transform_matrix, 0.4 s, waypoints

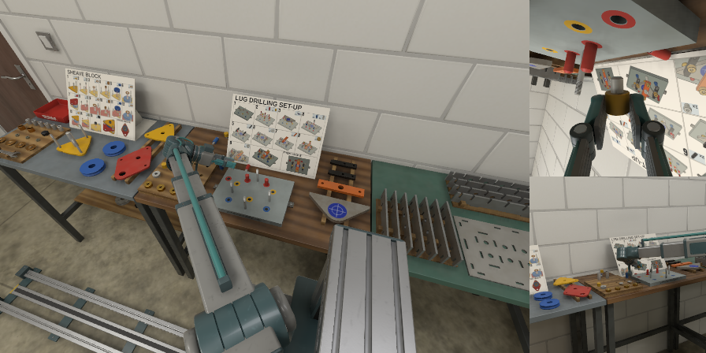R 330 -582 95, -77 -41 -49, 56 -80 -22, 22. Base. Camera -21 93 786, 20 -67 -72, -96 -29 0
matrix: 0.297 0.561 -0.773 0.330 0.444 -0.797 -0.409 -0.582 -0.846 -0.221 -0.486 0.095; gripper: 0.022
base: 0.000 0.000 0.000

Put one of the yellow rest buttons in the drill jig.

matrix: 0.242 0.502 -0.830 0.303 0.170 -0.864 -0.473 -0.541 -0.955 -0.026 -0.294 0.068; gripper: 0.012
